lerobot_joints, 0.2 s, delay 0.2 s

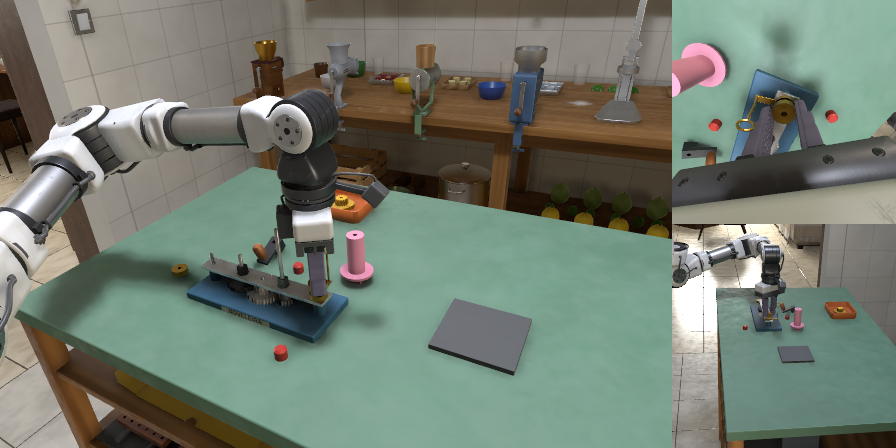R joints -21 101 76 118 74 97 -34, 560 -260 71, 0 1 -100, -91 -42 -1, 27. Torso joints 566. Base. Camera 51 -495 458, 82 33 -47, 34 -94 -6
{"j1.pos": -21.3, "j2.pos": 100.7, "j3.pos": 76.2, "j4.pos": 117.9, "j5.pos": 74.2, "j6.pos": 97.3, "j7.pos": -33.7, "grip.pos": 24, "t1.pos": 566.2, "forward.pos": 0.0, "left.pos": 0.0, "turn_left.pos": 0.0}

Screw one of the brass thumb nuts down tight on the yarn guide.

{"j1.pos": -21.5, "j2.pos": 101.6, "j3.pos": 76.7, "j4.pos": 117.8, "j5.pos": 73.6, "j6.pos": 96.5, "j7.pos": -40.6, "grip.pos": 38, "t1.pos": 566.3, "forward.pos": -0.2, "left.pos": 0.1, "turn_left.pos": 0.0}
